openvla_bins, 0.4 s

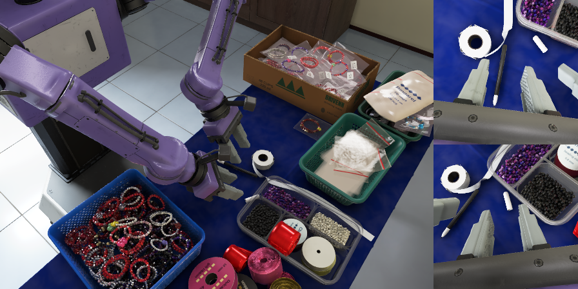R 38 99 810, 66 33 68, 28 73 -62, 36. L 57 16 872, 44 73 53, -45 69 -57, 46. Camera 1316, -2 -64 -77

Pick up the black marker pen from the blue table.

131 135 145 129 133 126 46 132 138 141 130 129 129 58
